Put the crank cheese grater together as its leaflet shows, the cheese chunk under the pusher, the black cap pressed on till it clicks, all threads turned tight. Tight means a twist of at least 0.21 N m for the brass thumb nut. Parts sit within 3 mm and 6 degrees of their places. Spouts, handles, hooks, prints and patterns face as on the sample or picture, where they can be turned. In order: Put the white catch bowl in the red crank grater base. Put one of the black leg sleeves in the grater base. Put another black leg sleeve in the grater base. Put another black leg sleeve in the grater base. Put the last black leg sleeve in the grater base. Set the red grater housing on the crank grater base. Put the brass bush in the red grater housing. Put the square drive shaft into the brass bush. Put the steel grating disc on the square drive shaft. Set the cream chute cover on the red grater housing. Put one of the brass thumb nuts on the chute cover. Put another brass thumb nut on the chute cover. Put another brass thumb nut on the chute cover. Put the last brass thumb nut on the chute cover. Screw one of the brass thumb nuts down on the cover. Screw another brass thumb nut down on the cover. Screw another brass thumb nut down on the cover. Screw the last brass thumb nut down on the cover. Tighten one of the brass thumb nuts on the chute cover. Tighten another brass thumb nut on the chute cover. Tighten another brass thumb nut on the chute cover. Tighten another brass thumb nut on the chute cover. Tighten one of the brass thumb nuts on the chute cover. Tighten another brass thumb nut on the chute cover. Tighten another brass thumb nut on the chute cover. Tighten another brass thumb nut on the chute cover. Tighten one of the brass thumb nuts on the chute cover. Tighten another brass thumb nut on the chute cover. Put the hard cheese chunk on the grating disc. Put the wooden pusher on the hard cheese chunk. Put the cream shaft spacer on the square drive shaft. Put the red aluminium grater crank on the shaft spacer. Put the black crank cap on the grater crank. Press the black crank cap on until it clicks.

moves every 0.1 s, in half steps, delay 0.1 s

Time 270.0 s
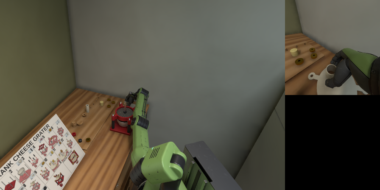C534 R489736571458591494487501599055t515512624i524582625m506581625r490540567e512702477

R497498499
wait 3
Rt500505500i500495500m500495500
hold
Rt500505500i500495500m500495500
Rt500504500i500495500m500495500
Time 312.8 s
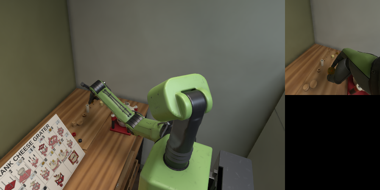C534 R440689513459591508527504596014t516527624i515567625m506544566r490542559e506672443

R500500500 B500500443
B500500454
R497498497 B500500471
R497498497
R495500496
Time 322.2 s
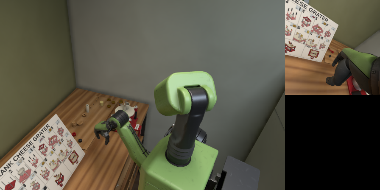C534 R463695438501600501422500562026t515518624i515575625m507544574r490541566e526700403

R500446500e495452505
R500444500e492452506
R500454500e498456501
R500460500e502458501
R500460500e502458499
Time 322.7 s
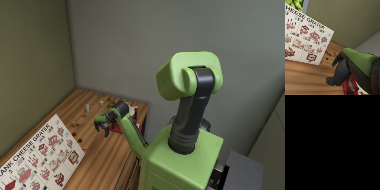C534 R463682438501600501422500562026t515518624i515575625m507544574r490541566e525688403

R500456500e500456500
R500460500e502458499
R500472500e510464495
R500488500
hold
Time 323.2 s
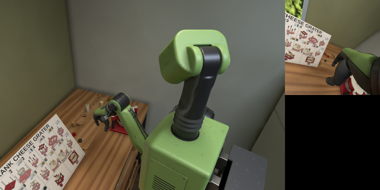C534 R463673438501600501422500562026t515518624i515575625m507544574r490541566e526679403

hold
hold
hold
hold
B500500496
B500500489
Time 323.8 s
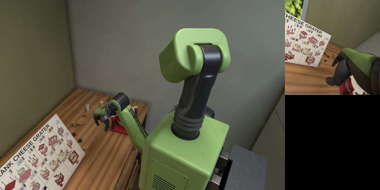C534 R463674438501600501422500562026t515518624i515575625m507544574r490541566e526679403

B500500480
R502500501 B500500471
B500500463
R502500500 B500500456
R502500500500500500500 B500500450
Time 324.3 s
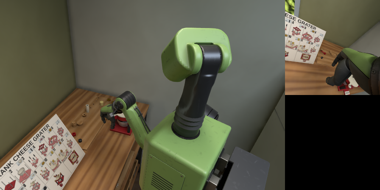C534 R474674446501600501428500570026t515518624i515575625m507544574r490541566e534679404

B500500443
B500500437
B500500432
B500500428
B500500423
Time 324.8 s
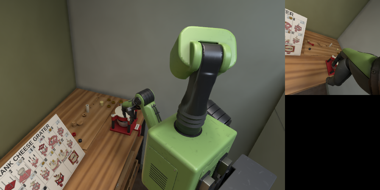C534 R501674458502600501446500584026t515518624i515575625m507544574r490541566e551679404

R502498500 B500500420
B500500418
B500500417
R500500500 B500500415
R500500500500500500500 B500500415
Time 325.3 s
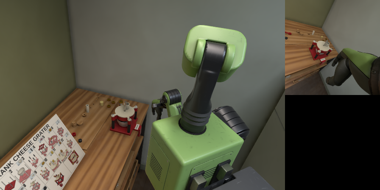C534 R540673465502600500474500596026t515518624i515575625m507544574r490541566e572679398

B500500416
B500500418
B500500421
B500500424
B500500428
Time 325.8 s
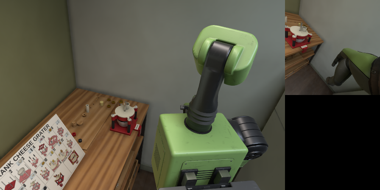C534 R579674459502600500504500600026t515518624i515575625m507544574r490541566e589679386

B500500433
B500500439
B500500446
B500500452
R499500502 B500500459
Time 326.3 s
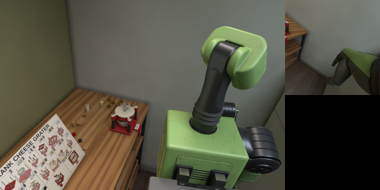C534 R607674447502600499527500596026t515518624i515575625m507544574r490541566e599679374

B500500466
B500500474
B500500482
R497500501 B500500491
hold
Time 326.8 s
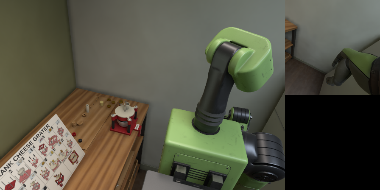C534 R618674440502600499536500593026t515518624i515575625m507544574r490541566e602679369

hold
hold
hold
hold
R500500500500500500500 B504500500
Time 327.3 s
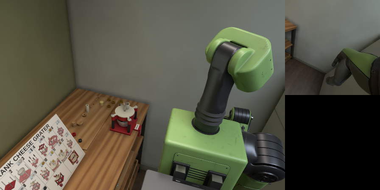C534 R618674440502600499537500593026t515518624i515575625m507544574r490541566e602679369

B515500501
B531500502
B545500502
B553500503
B556500504
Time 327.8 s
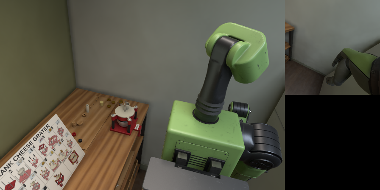C534 R621673454502600500536500593026t515518624i515575625m507544574r490541566e605679380

B553500504
B545500503
B532500502
B516500501
hold
